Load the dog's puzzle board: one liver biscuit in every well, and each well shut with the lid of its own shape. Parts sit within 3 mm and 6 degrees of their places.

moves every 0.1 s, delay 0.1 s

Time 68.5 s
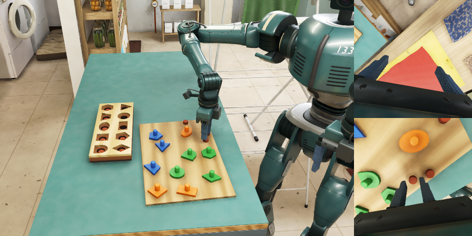C532 R527682506500600500536500593030e512611578 L589634391501600500568499427110e663592393

hold
R500505500
R500508500500499500500
R500508500
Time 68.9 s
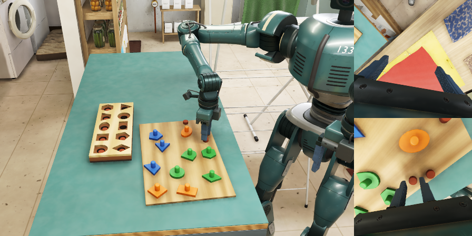C532 R527683506500600500536500593030e512611578 L589634391501600500568499427110e663592393

R500506499
hold
R500501500
R500500500500500500497
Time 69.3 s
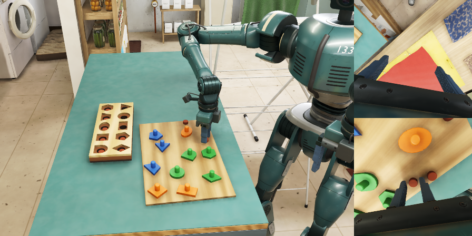C532 R527686506500600500535500594030e512612577 L589634391501600500568499427110e663592393

hold
R500500500
R500500500500500500497
hold
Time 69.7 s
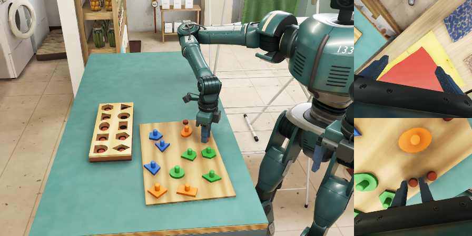C532 R527686506500600500535500594024e512612577 L589634391501600500568499427110e663592393

R500500500500500500497
hold
R500500500500500500497
hold
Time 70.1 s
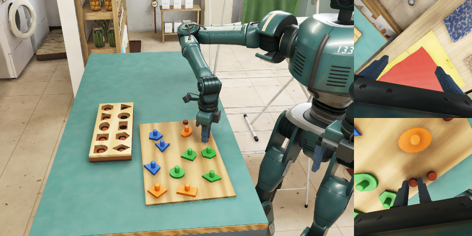C532 R527686506500600500535500594019e512612577 L589634391501600500568499427110e663592393

hold
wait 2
R499489500
R496479501
R483475504
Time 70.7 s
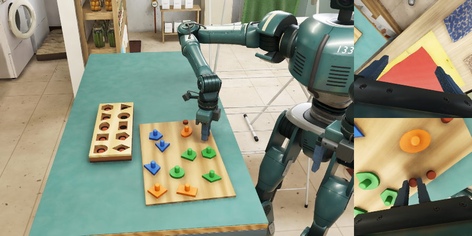C532 R527682506500600500535500594019e512612578 L589634391501600500568499427110e663592393

R468476507500499500500
R455485509500498500500
R446494510500498500500
R442498511500498500500
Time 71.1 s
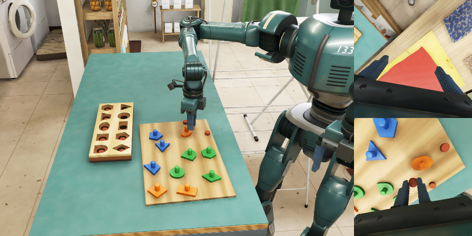C532 R511674509500600500533500594019e514608583 L589634391501600500568499427110e663592393

R441500512500498500500e500496501
R443501512500498500500
R442500511500498500500
R442500511500497500500
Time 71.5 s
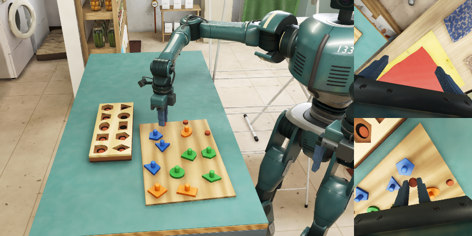C532 R485674514501600500530500595019e514607584 L589634391501600500568499427110e663592393

R443500511500497501500
R447501510500498501500
R452502509
R461503507501498501500
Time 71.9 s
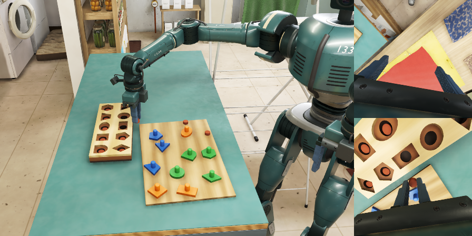C532 R460674519501600499527500596019e511608576 L589634391501600500568499427110e663592393

R471505505
R483507502500499501500
R492507501
R498505500
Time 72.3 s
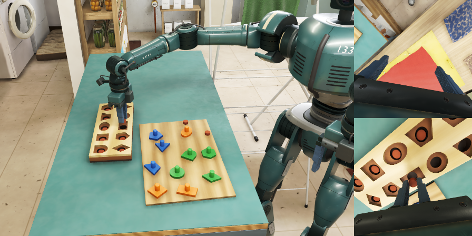C532 R449676522500600500525500597019e509610567 L589634391501600500568499427110e663592393

hold
hold
R500500500
hold
R500505500
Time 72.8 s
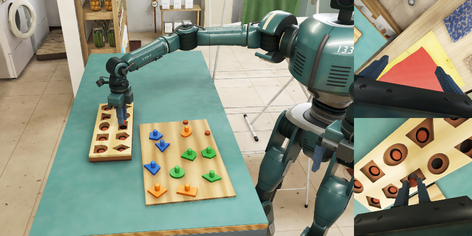C532 R449677522500600500525500597019e509611566 L589634391501600500568499427110e663592393

R499511499
R499512499
R500509499
R500507500
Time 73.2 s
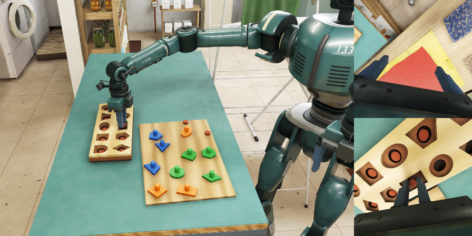C532 R449681521500600500526500597019e509612565 L589634391501600500568499427110e663592393

R500505500500500500504
R500503500
hold
hold
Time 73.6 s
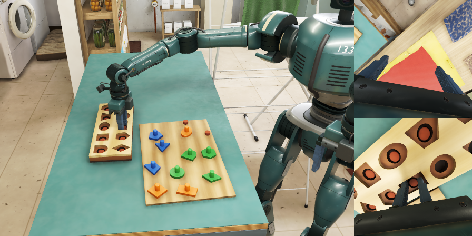C532 R449683521500600500526500597023e509613565 L589634391501600500568499427110e663592393

hold
hold
R500491500500500500497
R501482500501500500507
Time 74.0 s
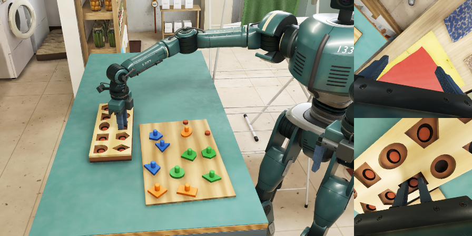C532 R449683521500600500525500597022e509613565 L589634391501600500568499427110e663592393

R510483499501499500500
R521490499500499500500
R533495499
R544497498500499500500
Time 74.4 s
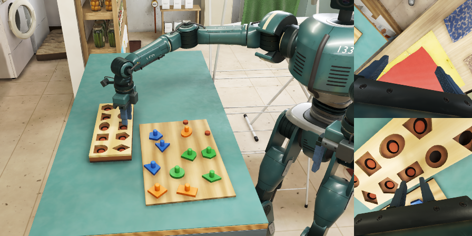C532 R455676521499600500525500597030e510610570 L589634391501600500568499427110e663592393

R551499498e508493529
R554500498500499500500
R557500497500498499500
R557500497
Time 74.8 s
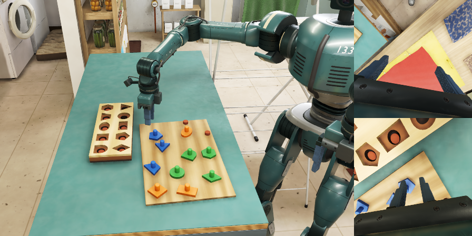C532 R479676520499600500523500597030e514608583 L589634391501600500568499427110e663592393

R556500497500499499500
R557500497
R557501497500499500500
R557501497500498500500
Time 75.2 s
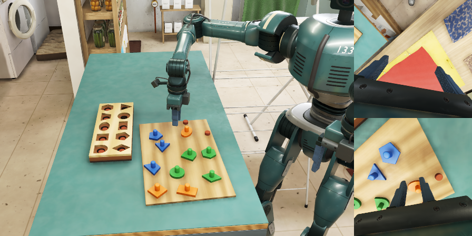C532 R504676518499600500521500598030e517608591 L589634391501600500568499427110e663592393

R553502497
R545503497500499499500
R534508498
R521512499
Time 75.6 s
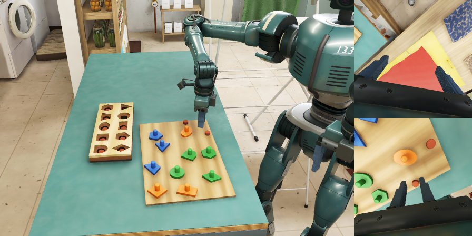C532 R526677517499600500519500598030e518609591 L589634391501600500568499427110e663592393

R511513499
R503511500
R500506500
hold
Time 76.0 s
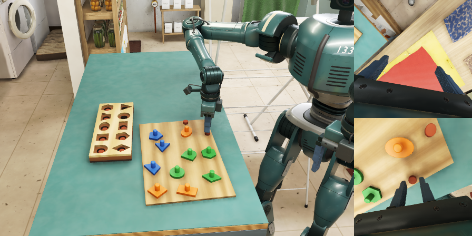C532 R530682517500600500519500598030e517610589 L589634391501600500568499427110e663592393

hold
R500504499500499500500
R500508499e498498498
R500508500
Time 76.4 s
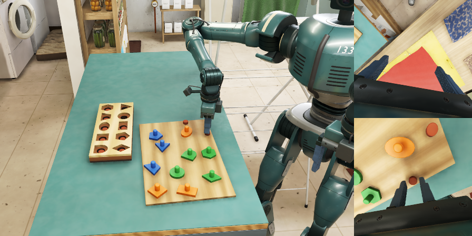C532 R530683517500600500518499598030e516611589 L589634391501600500568499427110e663592393

R499506500
R500503500
hold
R500500500499500500497
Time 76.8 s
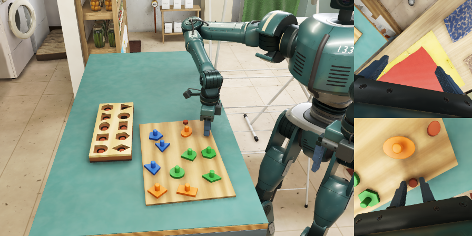C532 R529685517500600500518500598030e516611588 L589634391501600500568499427110e663592393

R500500500499500500496
R500500500500500500500
R500500500500500500497
hold
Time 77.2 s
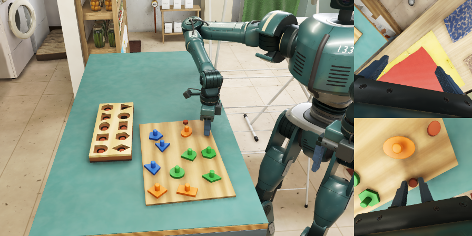C532 R529685517500600500518500598023e516611588 L589634391501600500568499427110e663592393

R501500500500500500497
hold
R500500500500500500497
hold
hold
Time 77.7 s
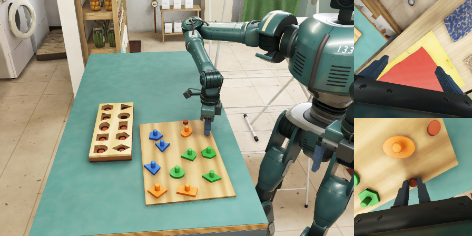C532 R530685517500600500518500598018e516611588 L589634391501600500568499427110e663592393

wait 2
R500490500500500500496
R497480501500500500509
R485476504
R472476507501501500500
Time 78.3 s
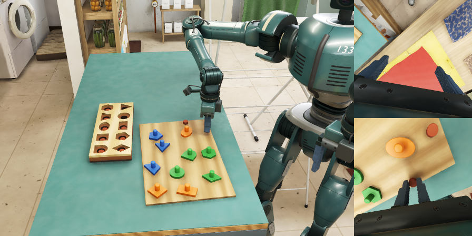C532 R529681517500600500518500598018e517609590 L589634391501600500568499427110e663592393

R460484511
R451493513500501500500
R447498514500502500500
R447500514
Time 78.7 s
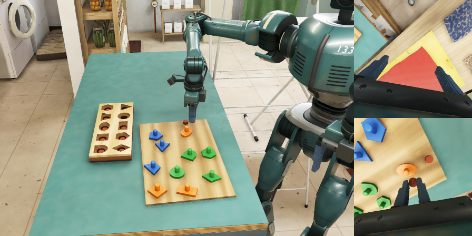C532 R512674521500600500519500598018e520607595 L589634391501600500568499427110e663592393

R447500514500501500500
R448500514500501500500
R447500514500501501500
R447500514500501501500
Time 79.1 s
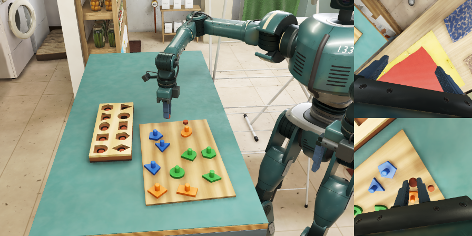C532 R489674528501600500521500598018e520607595 L589634391501600500568499427110e663592393

R448500513500501501500e490499484
R449501513500502500500e489497480
R451500512e489499477
R456501511501501501500e489502475
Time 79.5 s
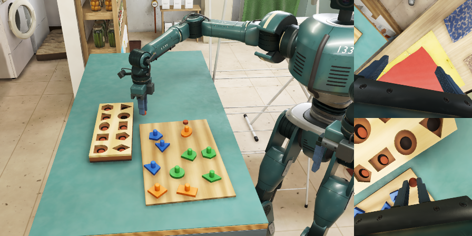C532 R465674534501600500524500597018e516607588 L589634391501600500568499427110e663592393

R465503509e491504477
R474505506
R485507504
R494507501500501500500
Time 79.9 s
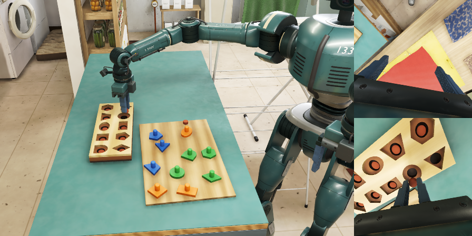C532 R449675538500600500525500597018e512608578 L589634391501600500568499427110e663592393

R498504500
hold
hold
R500506501
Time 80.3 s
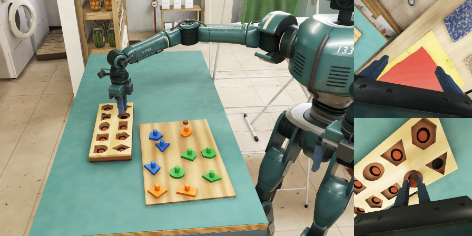C532 R447677539500600500525500597018e511609576 L589634391501600500568499427110e663592393

R500512501500499500500
R500512500
R500510500
R500508500
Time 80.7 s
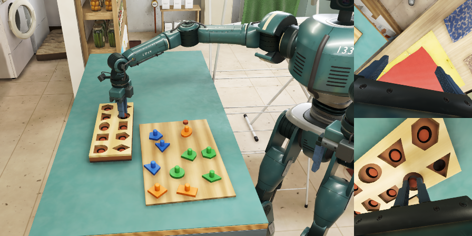C532 R447681539500600500525500597018e511610576 L589634391501600500568499427110e663592393

R500505500500500500510
R500502500500500500505
R500501500
hold
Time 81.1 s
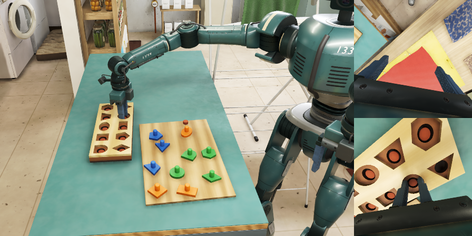C532 R447683539500600500525500597023e511611575 L589634391501600500568499427110e663592393

hold
hold
R500491500500500500497
R502482500500500500506
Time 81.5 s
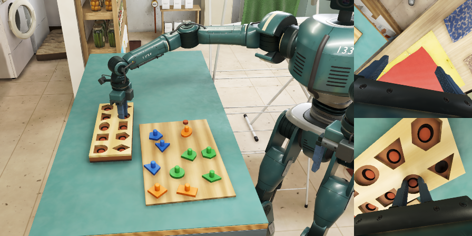C532 R447683539500600500525500597023e511611575 L589634391501600500568499427110e663592393

R509483499
R518489499
R529494499500499500500
R539498499
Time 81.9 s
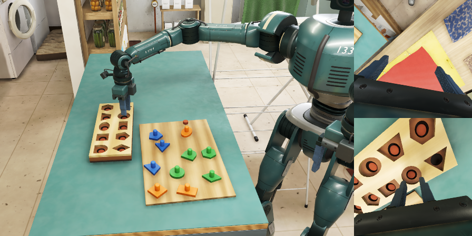C532 R451677538500600500525500597029e513609580 L589634391501600500568499427110e663592393

R546499498500499500500
R549500497500498500500
R550500497
R551501498500499500500
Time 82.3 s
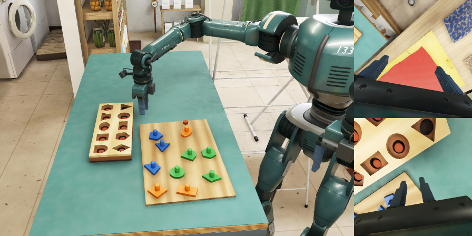C532 R471676537499600500522500598029e519607594 L589634391501600500568499427110e663592393

R551501498500499500500
R550501497500498499500
R546502497
R542505497500499499500
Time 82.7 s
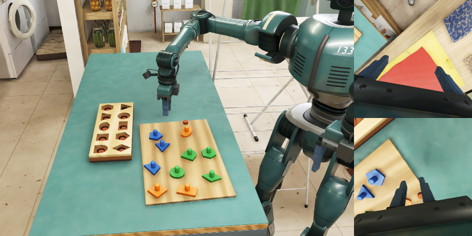C532 R494676536499600500520500598029e526607603 L589634391501600500568499427110e663592393

R532509498
R522512499500499500500
R511512500
R503509500
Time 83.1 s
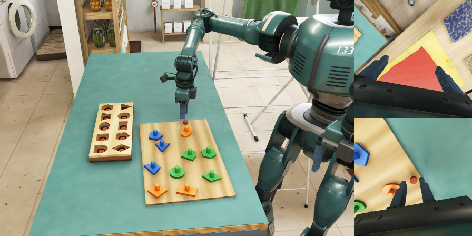C532 R508680535499600500519500598029e528607606 L589634391501600500568499427110e663592393

R501505500
R500502500
hold
hold
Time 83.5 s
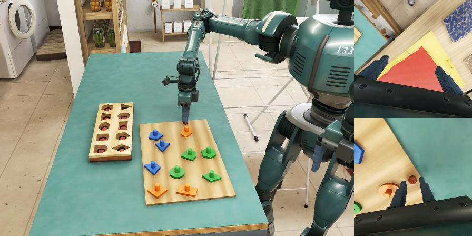C532 R509682535499600500519500598029e528607605 L589634391501600500568499427110e663592393

R500504499
R500508499
R500508499500500499500
R500506499
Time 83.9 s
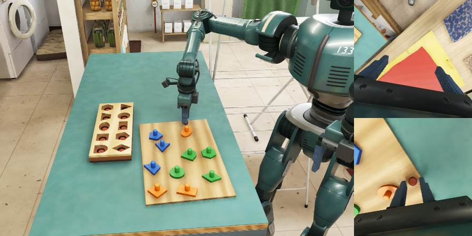C532 R509685535500600500519500598029e527607605 L589634391501600500568499427110e663592393

R500503500
hold
R500500500500500500497
R500500500500500500496
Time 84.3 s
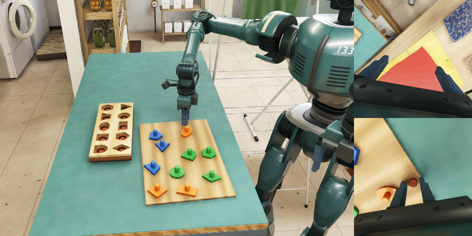C532 R509686535500600500519500598029e527607604 L589634391501600500568499427110e663592393

hold
R500500500500500500497
hold
R500500500500500500497
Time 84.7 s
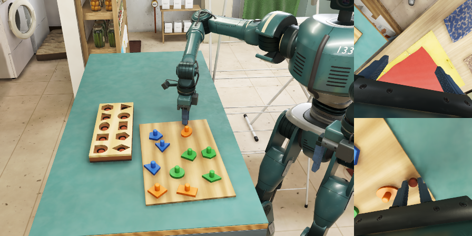C532 R509686535500600500519500598022e527607604 L589634391501600500568499427110e663592393

hold
R500500500500500500497
hold
hold
R500500500500500500496
R500500500500500500509
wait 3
